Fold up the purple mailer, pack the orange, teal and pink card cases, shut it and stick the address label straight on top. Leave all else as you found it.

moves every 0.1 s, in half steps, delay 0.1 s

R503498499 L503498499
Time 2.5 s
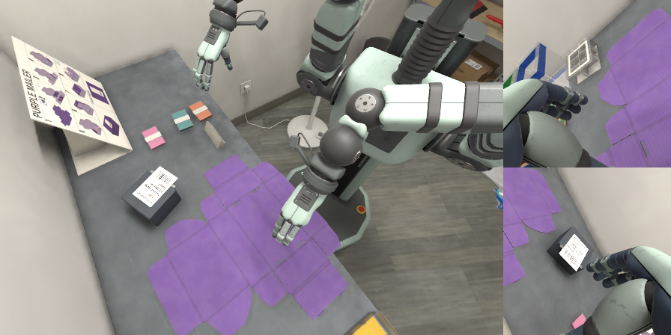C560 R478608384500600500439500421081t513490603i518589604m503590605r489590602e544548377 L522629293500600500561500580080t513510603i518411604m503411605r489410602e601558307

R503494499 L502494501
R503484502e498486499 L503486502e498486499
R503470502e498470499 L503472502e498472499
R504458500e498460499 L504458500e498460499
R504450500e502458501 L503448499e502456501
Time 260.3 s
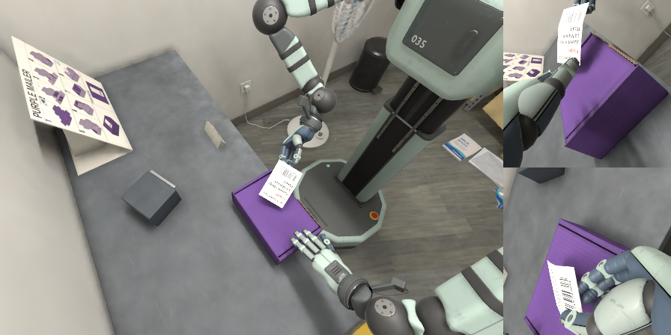C560 R528644336480507402442579518018t513524604i517555605m504554605r489555602e514587412 L541657273489598515557519420024t547413563i523380582m504372586r485378582e603569270

R497500475497530486500 L483502497500492500500
R496498476496530488500 L482502498500494500500
R499498476496528488500 L484502499498494499500
R498498477496526488500 L487502499498494499500
R497498479496526488500 L487500499
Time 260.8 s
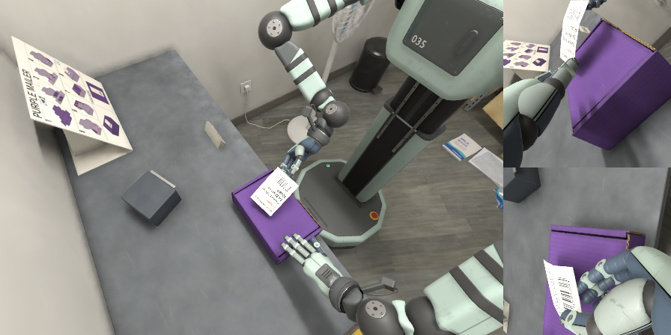C560 R526645328455508411458586529018t513524604i518554605m504554605r489555602e519597411 L536658272489598514563518424024t547413563i523380582m504372586r485378582e601572272

R497498482496522491500 L491500499500496500500
R499500483498518492500 L496500500
R500500486497516493500i500501500 L499498502499498502500
R501500491499512494500
R502496497498506496500 L501496503
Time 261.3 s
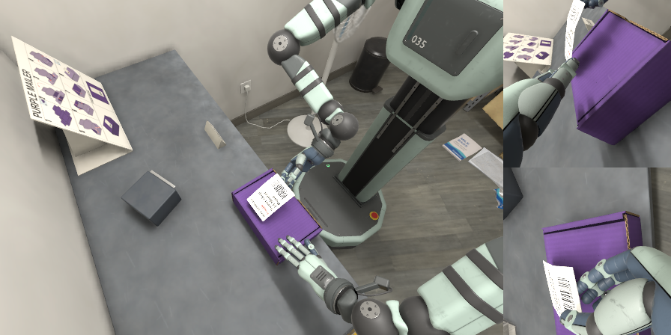C560 R524645323440510420471590533018t513524604i518555605m504554605r489555602e525605407 L534659271488598514565518426024t547413563i523380582m504372586r485378582e601573272

R501498503
R501498503
hold
hold
hold
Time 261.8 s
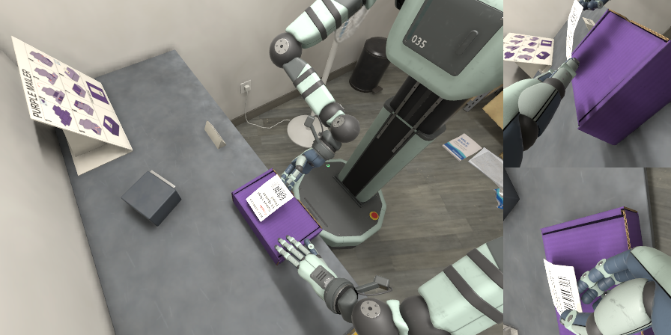C560 R524645323439511421473591533018t513524604i518555605m504554605r489555602e525605408 L534659271488598514565518426024t547413563i523380582m504372586r485378582e601573272

hold
R503496502i499499499 L501496506
hold
Ri499499500
R501498503
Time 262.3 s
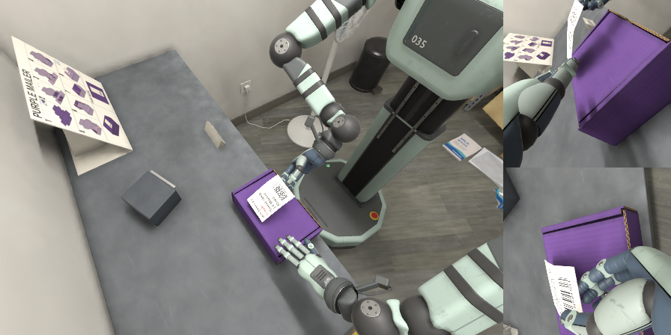C560 R525644323439511421473591533018t513524604i517554605m504554605r489555602e525605407 L534658271488598514565518426024t547413563i523380582m504372586r485378582e601573272

hold
Ri501500500
hold
hold
Ri500501500
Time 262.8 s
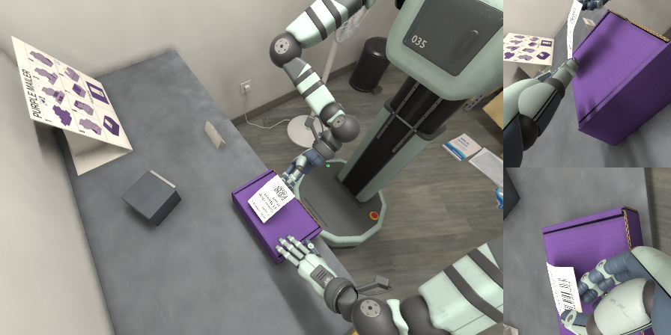C560 R524644323439510421473591533018t513524604i517554605m504554605r489555602e525605407 L534659271488598514565518426024t547413563i523380582m504372586r485378582e601573272

hold
hold
hold
hold
hold
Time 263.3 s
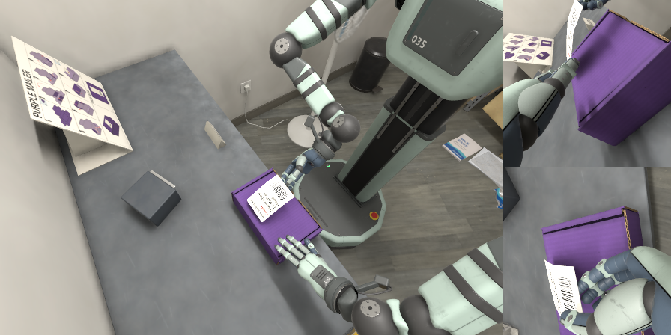C560 R524644323439511421473591533018t513524604i517555605m504554605r489555602e525605407 L534659271488598514565518426024t547413563i523380582m504372586r485378582e601573272

hold
hold
hold
R502504504 L495498516
R501508503497498498500 L488498530
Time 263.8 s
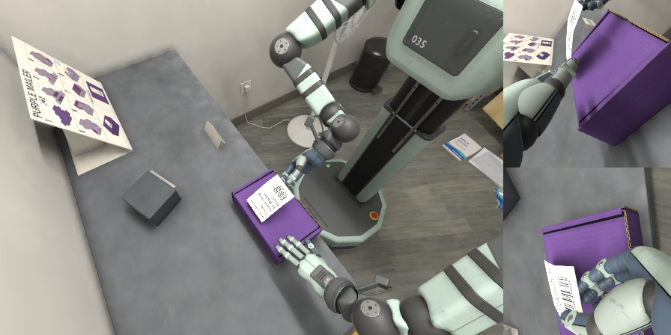C560 R524644323439510421473591533018t513524604i517555605m504554605r489555602e525605407 L534659272488598514565518426024t547413563i523380582m504372586r485378582e600572272

R500512504495498497500i501500501 L481498542
R498514506495498497500 L477498547
R498514503494498498500 L474496550
R502514501i500499500 L475498551
R503512502498500499500 L476498549
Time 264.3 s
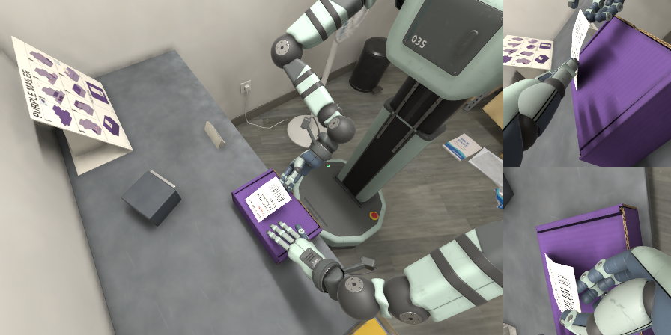C560 R524648323441509420474592529018t513524604i518555606m504554605r489555602e527608411 L529659281488598514565518426024t547413563i523380582m504372586r485378582e596570275

R503510502 L478498545
R502510504498500499500i499499499 L482500540
R502510504 L487504536
R503510502 L490514534
R503508502499500502500 L494522529
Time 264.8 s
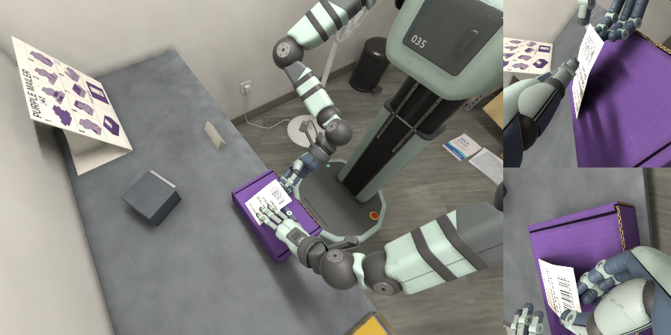C560 R524651323441508420475593528018t513524604i518554605m504554605r489555602e528610411 L523659292488598514565518426024t547413563i523380582m504372586r485378582e591569279

R507508504i500501500 L496526521
R507506504499500502500 L499528513
R505504503 L500528507
R503502502 L502526504
L502524504
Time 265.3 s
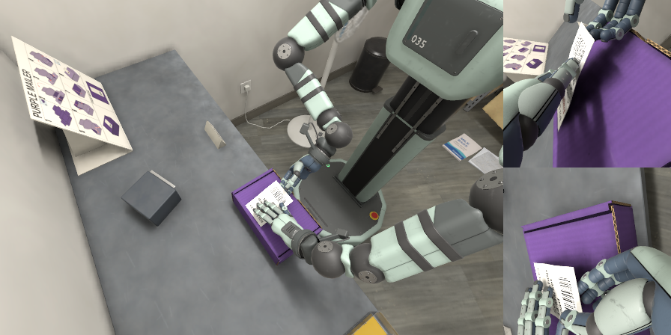C560 R525653323441507420474593527018t513524604i517555605m504554605r489555602e528610410 L521667297488598514565518426024t547413563i523380582m504372586r485378582e589577282

L502520504
L503516502
L503514502
L503514502
L503514502i499501501
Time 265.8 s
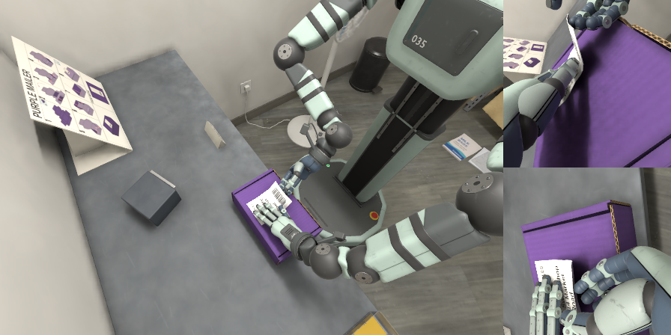C560 R525653323441507420474593527018t513524604i517555605m504554605r489555602e528610410 L521671297487598514564519426026t547413562i523379580m504369583r485377581e589581283

L503514502m499503504
Li499502502
Li499503503m499505506r499503503
L502510504
Li499502503m499506507r499504504
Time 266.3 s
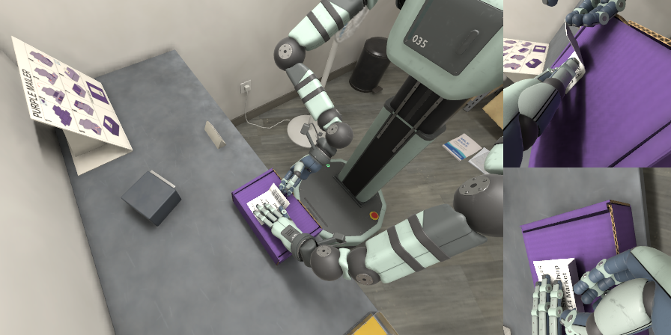C560 R525653323441507420474593527018t513524604i517555605m504554605r489555602e528610410 L521672297485598515564521426027t547413563i523378579m504368581r485376579e590583284

L503510502i499502503m500506508
Lm500507508
Li499504504r500503504
Li499504505m499509509r500504504
R498500503 Lr500504505
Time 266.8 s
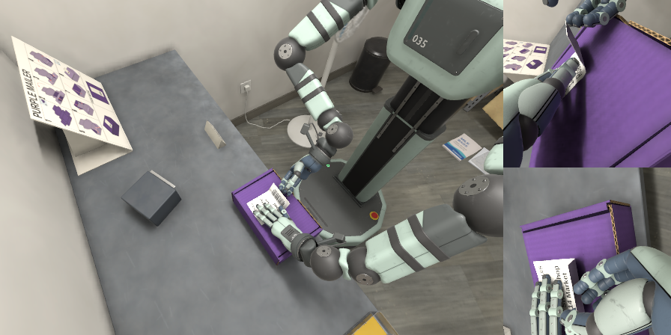C560 R525653323441507420474593527018t513524604i517555605m504554605r489555602e528610410 L521672297485598516564522426026t547413563i523379580m504369583r485377580e590583284

Lm499509509r500504505
Lm500508508r500503504
Li499502503m500508508r500504505
Lm500507508
L504514500m500508510
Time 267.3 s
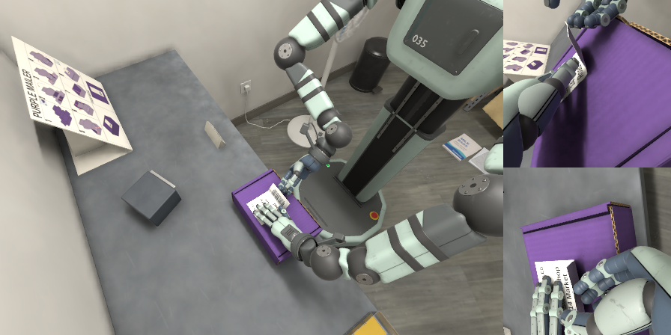C560 R525653324441507420474593527018t513524604i517555605m504554605r489555602e528610411 L521672297484598516564522426025t547413563i522379581m504370583r485378581e590584284

L504516500i499503503m499509510
L506518502
R502500501 L506520502m499508509
R507500504 L504522500i499503502m499509509
R512498507 Li499504503m499510510r500505505
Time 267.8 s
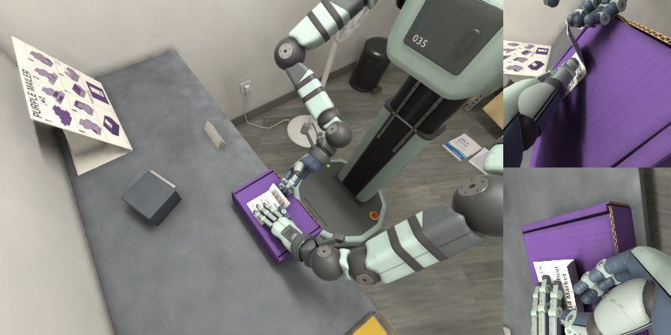C560 R525654324441507420474593527018t513524604i517555605m504554605r489555602e528610410 L521672297484597516563523426026t547413563i522379580m504369583r485377581e590584284

R518498513 Lm499511511
R521500516 Lm499511512
R525498516 Li499505505m499512512r499506506
R525498516
R522498514
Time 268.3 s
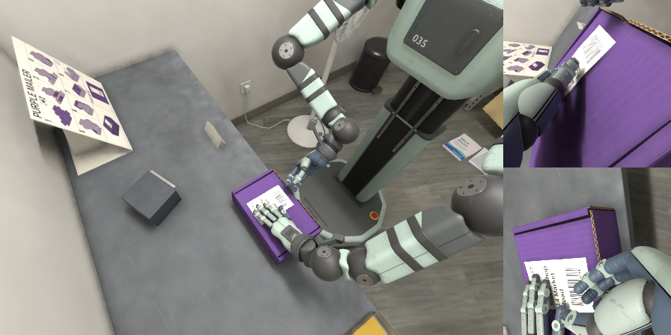C560 R531653328441507420474593527018t513524604i517555605m504554605r489555602e525604403 L521672297483597517563524426025t547413563i522380581m504370584r485378581e590585284

R516500512 Li500504505m499513512
R511500509 Lr499506506
Li500505506m499513513
Lr499506507
Lm499513513
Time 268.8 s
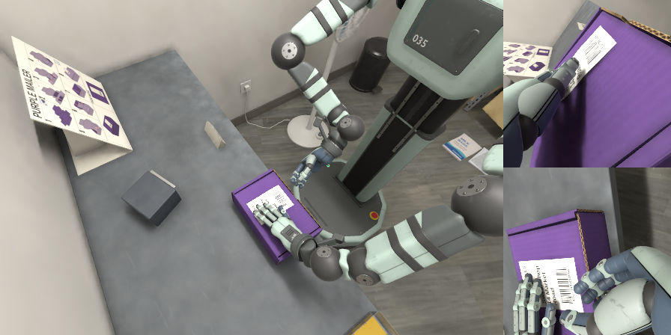C560 R534653329441507420474593527018t513524604i517555605m504554605r489555602e525601399 L521672298483597517563524426025t547413563i522380582m504370584r485378582e590585284

Li500504505
R494500506503494502500 Lm499514513
R487498518509484508500 Lr499505505
R479496529514474511500
R470494536519466514500 Li500503503
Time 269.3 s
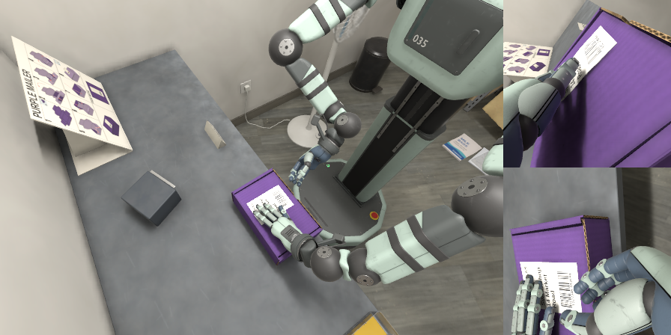C560 R532653331447509416468590529018t513524604i517555605m504554605r489555602e523600402 L521672297483597517563524426025t547413563i522380582m504371585r485378582e590585284

R467494541523462517500 Lm498514513
R467494541523460519500
R470494536519458522500
R473494528516456524500e479456563
R477498518512454529500e484460540 Lm499515513
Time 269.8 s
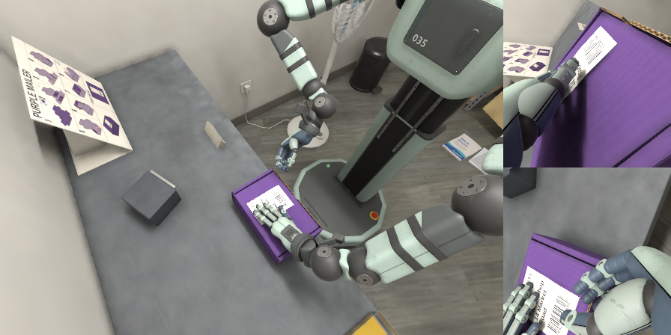C560 R525652341478520404443577529018t513524604i517555605m504554605r489555602e516593424 L521672298483597517563524426025t547413563i522380582m504371585r485379582e590585284

R476500508510450537500e489466521
R470500495506446546500
R462500485505442553500
R459502479504440557500 Lm498515514r499504504
R457502475505442560500
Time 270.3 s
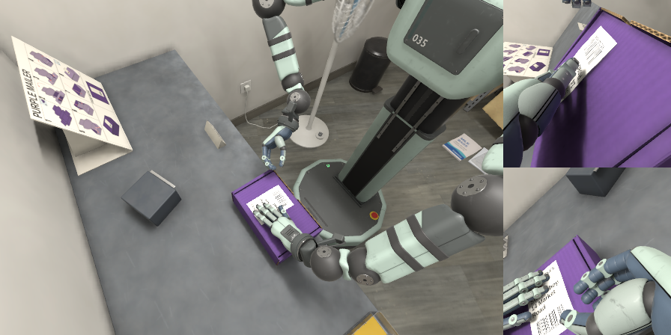C560 R518652341517526405410544496018t513524604i517555605m504554605r489555602e512584429 L520672298483597517563524426024t547413563i522380582m504371585r485379582e590585284

R463504477503452552500 L507520500i500502502
R473506483502466534500 L507518500
R488512490500482519500 L507516500
R497520493500494507500 L507514500
R503528495 L507514500
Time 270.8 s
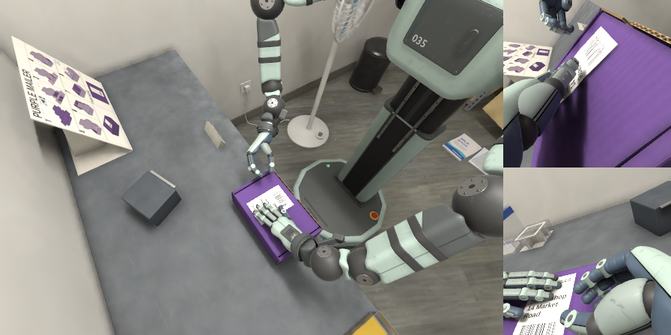C560 R511654336536537414407513466018t513524604i517555605m504554605r489555602e511581424 L521672298483597517563524426024t547413563i522380582m503371585r485379582e590585284

R504526493500500500500 L507514500i500501502
R503518495 L507514500r500503503
Li500501501m499515513
Rr499503501 Lr500502502
Rr499503502 L507516497
